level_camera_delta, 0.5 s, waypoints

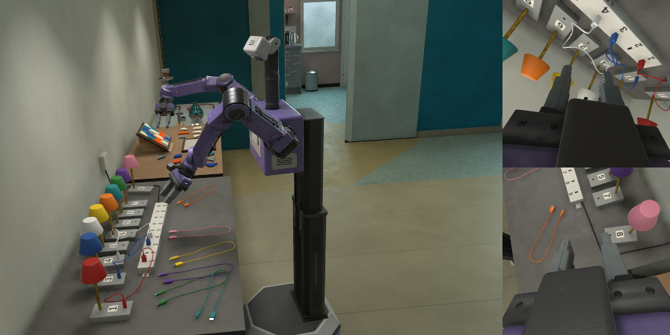R -491 603 2235, -7 68 -73, -100 -4 6, 40. L -374 731 1612, -66 75 -11, 46 28 -84, 40. Base. Camera 1757, -2 36 93, 100 4 0

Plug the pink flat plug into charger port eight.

R500500500 L516641524460533519500
